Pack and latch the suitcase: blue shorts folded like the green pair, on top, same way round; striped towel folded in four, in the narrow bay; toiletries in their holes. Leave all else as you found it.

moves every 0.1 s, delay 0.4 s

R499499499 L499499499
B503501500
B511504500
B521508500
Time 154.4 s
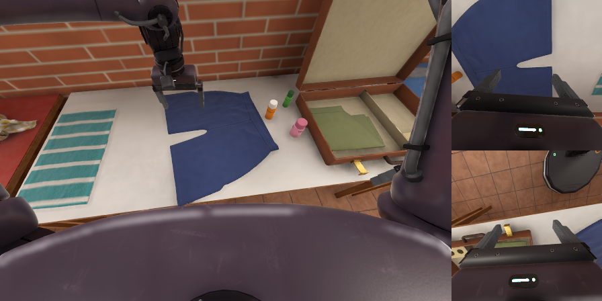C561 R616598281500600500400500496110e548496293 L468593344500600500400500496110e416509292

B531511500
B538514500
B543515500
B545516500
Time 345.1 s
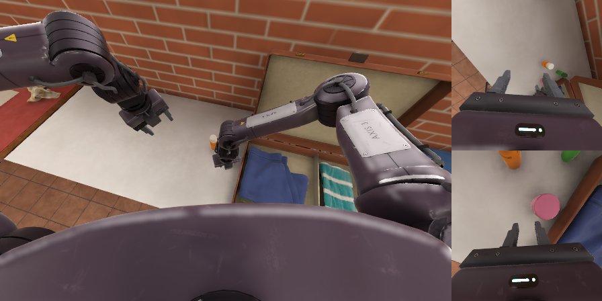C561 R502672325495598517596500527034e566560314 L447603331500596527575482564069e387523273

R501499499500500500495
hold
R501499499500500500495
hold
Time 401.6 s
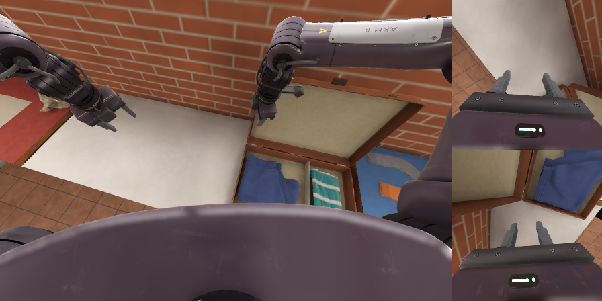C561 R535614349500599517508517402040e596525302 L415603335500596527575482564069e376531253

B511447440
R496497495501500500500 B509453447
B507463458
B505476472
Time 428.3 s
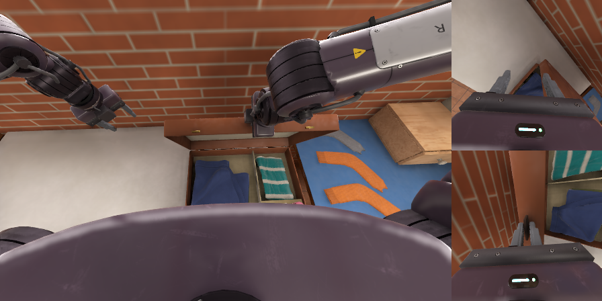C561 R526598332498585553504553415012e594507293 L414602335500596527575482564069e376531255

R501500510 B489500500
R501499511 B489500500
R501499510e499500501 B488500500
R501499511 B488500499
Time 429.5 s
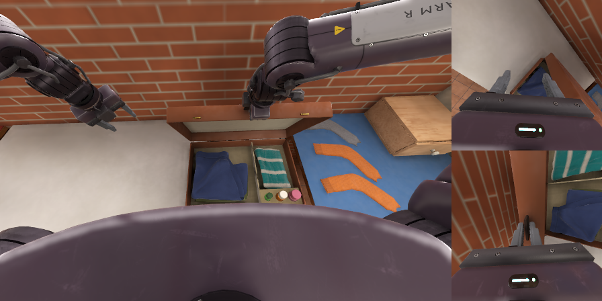C561 R525598348498585553504553415012e593510295 L414602335500596527575482564069e376531254

R501499515e495501504 B484500500
R500499515e495501504 B483500500
R500499516e495502504 B483500500
R500500515e495503505 B483500500
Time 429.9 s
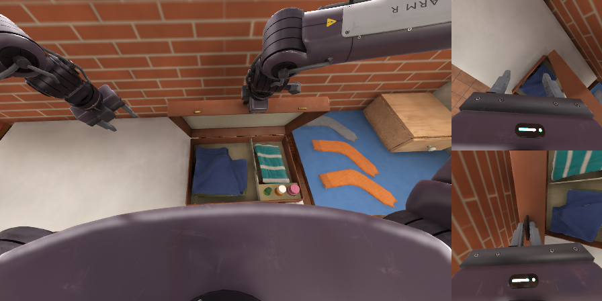C561 R525598354498585553504553415012e592511297 L414602335500596527575482564069e376531255

R501499516e495503505 B483500500
R501499516e494503505 B483500500
R501499516 B483500500
R500499516 B483500499
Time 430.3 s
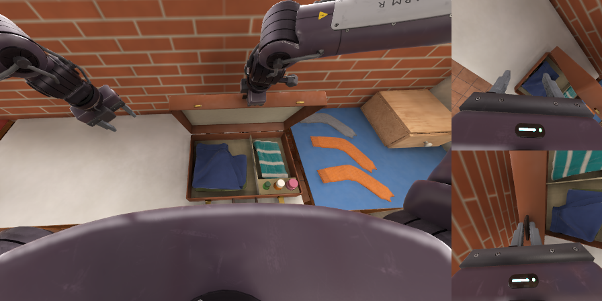C561 R524598362498585553504553415012e590512299 L414602335500596527575483564069e376531255

R500499516 B483500499
R501499516 B483500500
R501499515 B483500501
R501499515 B483500500
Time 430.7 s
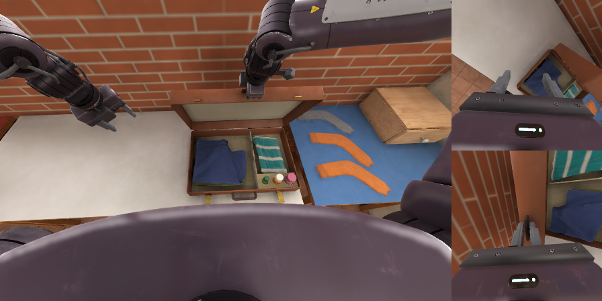C561 R524598369498585553504553415012e588513300 L414602335500596527575482564069e376531255

R501499516 B483500500
R501500515 B483500500
R500500515 B484500500
R500499515e489502505 B484500500
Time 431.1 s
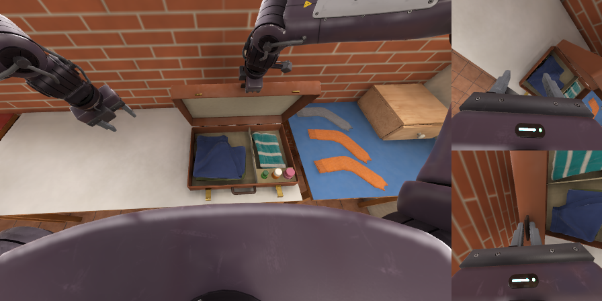C561 R523598377498585553504553415012e585514302 L414602335500596527575482564069e376531255

R501499514e489502505 B485500500
R501499514e490504505 B485500500
R501499513e490505505 B485500500
R501499513e490505505 B485500500
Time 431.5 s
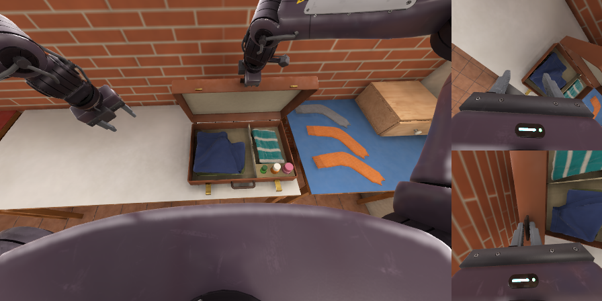C561 R523598385498585553504553415012e581516304 L414602335500596527575482564069e376531254

R501499512e490505505 B486500500
R500499512 B487500500
R501499512 B488500500
R501500511 B488500500
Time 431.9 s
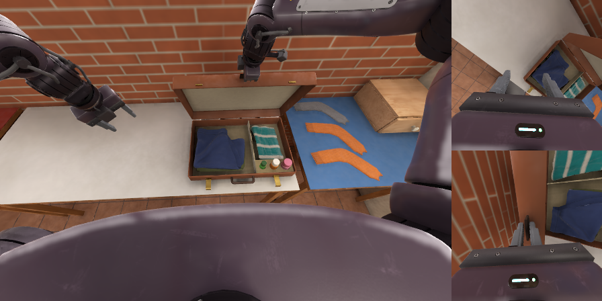C561 R523598391498585553504553415012e578517306 L415602335500596527575482564069e376531255

R501500511 B488500500
R501499510 B489500500
R501499508 B490500500
R501499508 B490500499
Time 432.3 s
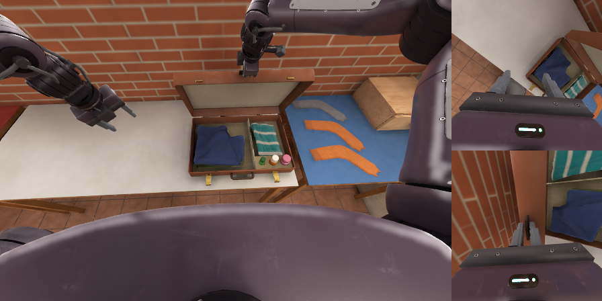C561 R523598397498585553504553415012e575518308 L415602335500596527575482564069e376531255

R502499508 B491500499
R501499507 B492500500
R501499505 B493500501
R500499505 B493500500
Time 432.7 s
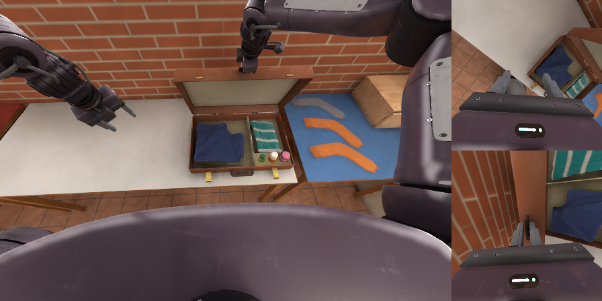C561 R522598401498585553504553415012e572520309 L415602335500596527575482564069e376531254

R501500505 B494500500
R501500504 B495500500
R501499502 B496500500
R502499502 B496500500
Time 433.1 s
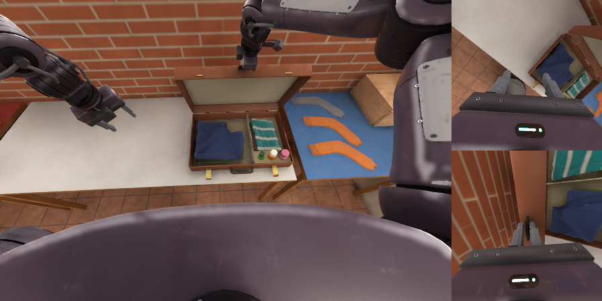C561 R522597405498585553504553415012e569521310 L415602335500596527575482564069e376531254

R502499501 B497500500
hold
R501499499 B499500500
hold
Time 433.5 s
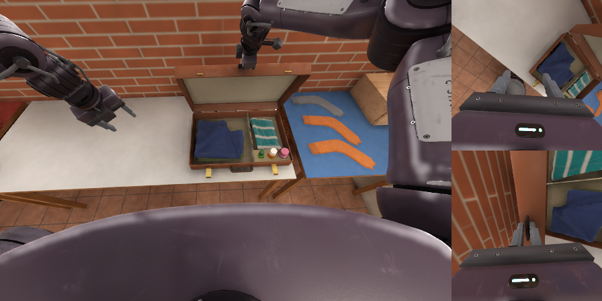C561 R522598407498585553504553415012e567522310 L415602335500596527575482564069e376531254

hold
hold
R501501490500500501500
R501504482500499501500
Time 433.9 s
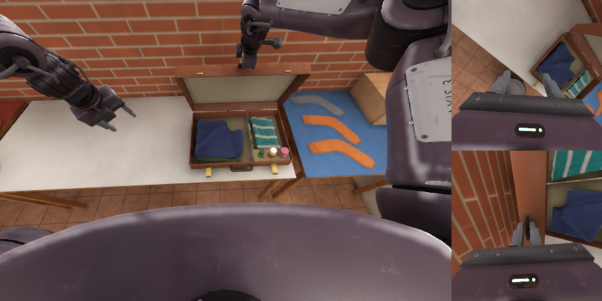C561 R522598408498585553504553415012e567523310 L415602335500596527575482564069e376531254

R502507476500499502500
R503510472500499502500
R503515466500498502500
R503518461500498502500e523501494
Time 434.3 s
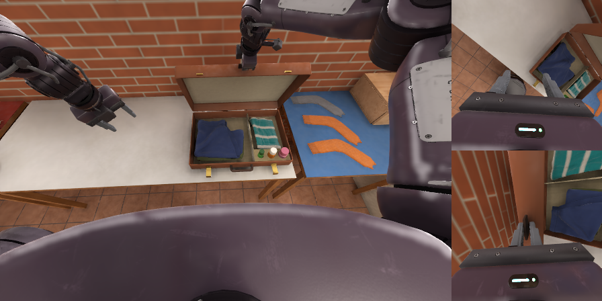C562 R522598405497585553504553415012e568522309 L415602335500596527575482564069e376531253

R503518464499498502500e520502494
R502516470500498502500e516504496
R502516473500498502500e515505496
R502517474501498502500
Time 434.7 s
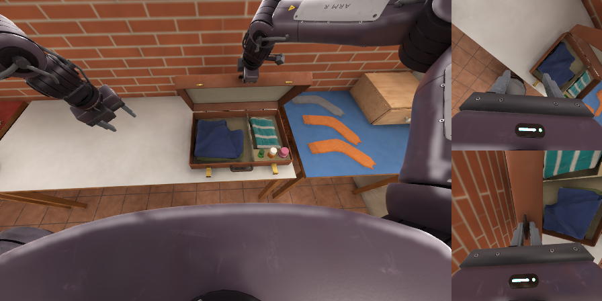C561 R523605390493584553504554416012e581521306 L415602335500596527575482564069e376531254

R502518475503498502500
R503518475504498501500
R503519475504498501500
R502519476504498502500
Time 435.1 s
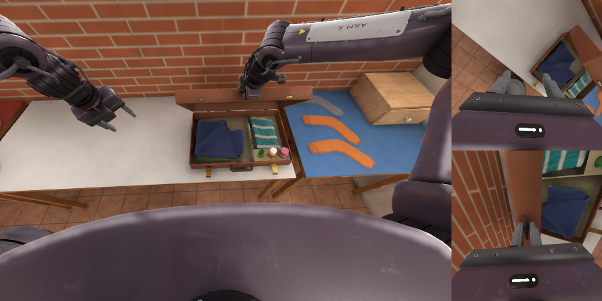C561 R523611380489584553505554416012e587522305 L414602335500596527575482564069e376531254

R502521477504498502500e513518498
R502521478504498501500e513521498
R502521479504498501500e512522498
R502522480504498501500e513526497
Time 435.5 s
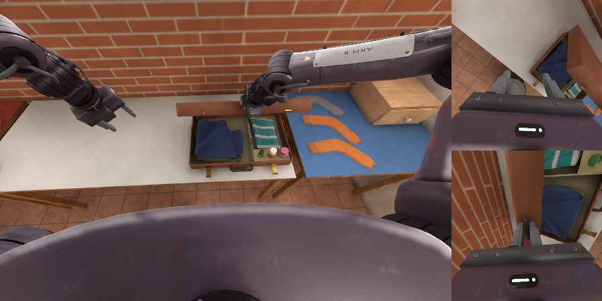C561 R523620369486581558507559419012e594526303 L414602335500596527575482564069e376531254

R502523480504498501500e513528496
R502523481504498501500e512527495
R501520484505498501500e509522495
R501517488506498501500e508520495
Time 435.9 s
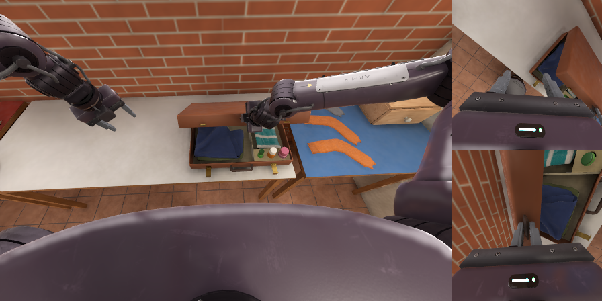C561 R524629360483577562508564423012e599534302 L414602335500596527575482564069e376531254

R501515489505498501500e509521493
R501516489505498501500e508521493
R501515490505499501500e504519495
R501516491505499501500e502517497
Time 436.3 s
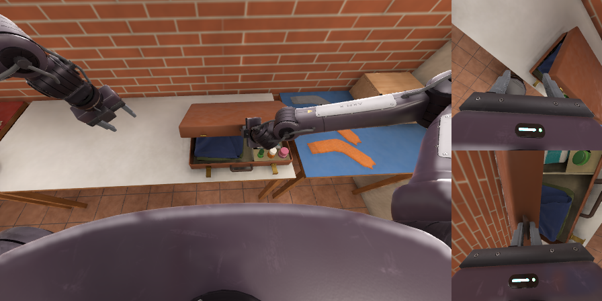C561 R524640352480571567509570429013e606548299 L414603335500596527575482564069e376531254

R501516491506498501500e499519498
R501516492506498501500e497519499
R501516492505499501500e495520500
R501516492505499501500e495520499
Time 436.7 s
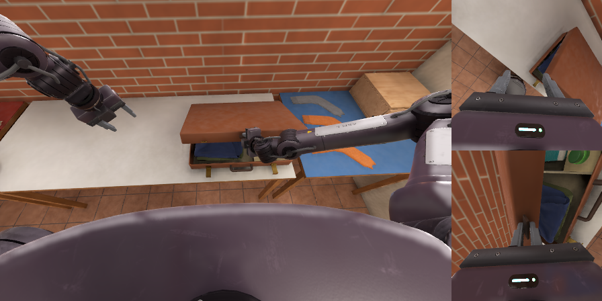C561 R524646349478566571509574434013e608554297 L414602335500596527575483564069e376531254

R501517492506498501500e494523498
R501516493506498501500e493524497
R501513495504499500500e495519497
R501508497503500500500e497513497
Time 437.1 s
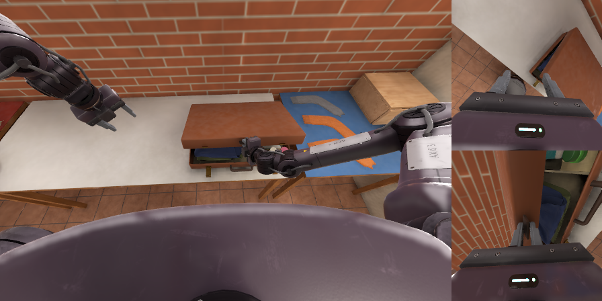C561 R524653345475560576510580440013e607562296 L414602335500596527575482564069e376531255

R501505498e499510496
R501503499501500500500e501507496
Re501504497
R501500500
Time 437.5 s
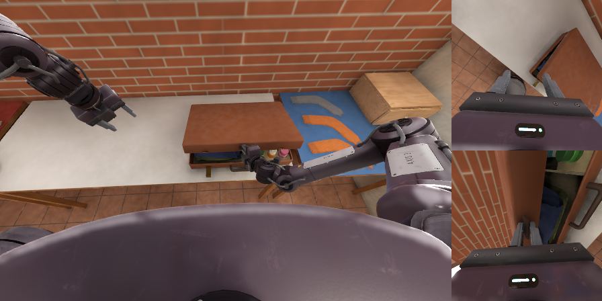C561 R524660342473554580510584446013e604572295 L414602335500596527575482564069e376531255

hold
hold
R501502500502499501500
R501506499504499501500e496512497
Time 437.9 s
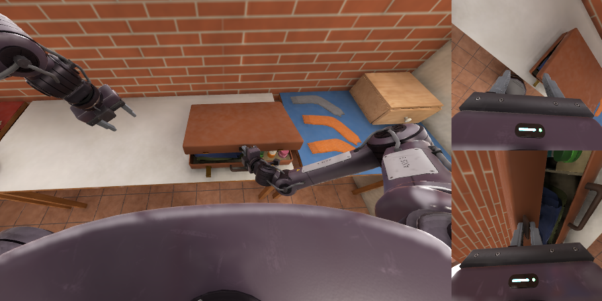C561 R525662342473553580510585447013e604576294 L414602335500596527575482564069e376531255

R501509498506499501500e496519492
R501511497506499501500e495523489
R501513496506499501500e494523488
R501515495507499501500e493524487
R501516495506499501500e493524486
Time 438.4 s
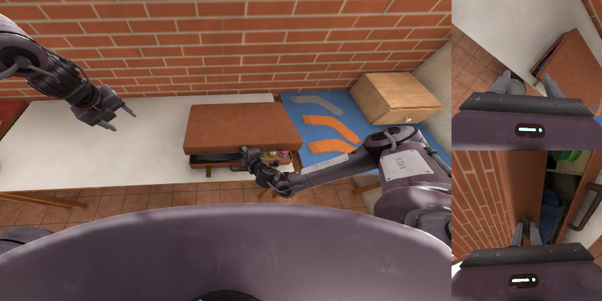C561 R525663341472550582510586450013e603578293 L414602335500596527575482564069e376531255

R501517495505499501500e494522485
R501516496505499501500e493520485
R501516496505499501500e493519485
R501515497505499500500e493517485
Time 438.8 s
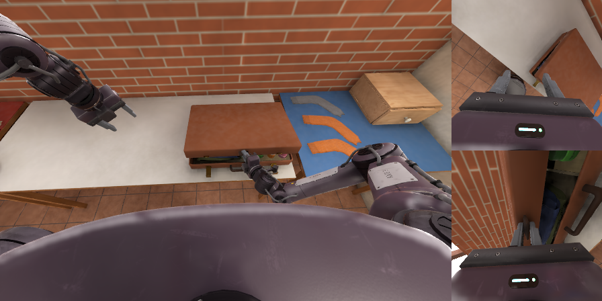C561 R525669340470542586509591459012e601589287 L414602335500596527575482564069e376531255

R501513497504499500500
R501510498503499500500
R501509498502499500500
hold
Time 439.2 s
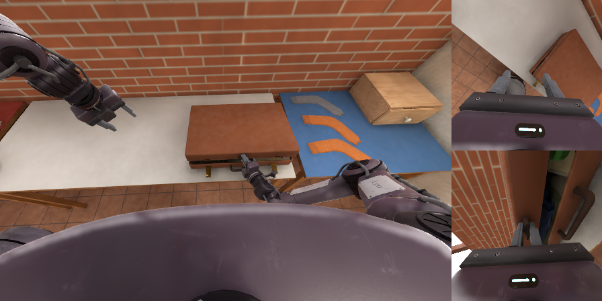C561 R525677338468534588509594466012e598598281 L414602335500596527575482564069e376531255

hold
hold
R500500500
R501502500501501500500
